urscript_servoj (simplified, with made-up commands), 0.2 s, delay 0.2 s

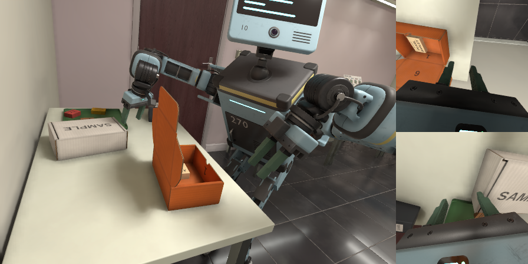R joints 143 49 -103 107 -90 101 -46, 516 -309 909, 5 -30 -95, 98 19 -1, 69. L joints 142 61 -87 106 101 -78 15, 554 269 1006, 35 -30 -89, 55 83 -7, 38. Torso joints 306. Base. Camera 1001 445 1253, -71 -59 -38, -68 72 16
right: servoj([2.4886, 0.8565, -1.7999, 1.8624, -1.5722, 1.7586, -0.8073])
right: rq_move(96)
left: servoj([2.4748, 1.0593, -1.5188, 1.8421, 1.7670, -1.3652, 0.2556])
left: rq_move(168)
set_torso([0.306])
set_base([0.000, 0.000, 0.0000])

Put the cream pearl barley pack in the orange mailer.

right: servoj([2.4342, 0.8614, -1.8216, 1.5369, -1.6271, 1.7502, -0.8871])
left: servoj([2.4723, 1.0560, -1.5204, 1.8376, 1.7661, -1.3639, 0.2539])
set_base([0.000, 0.000, -0.0001])
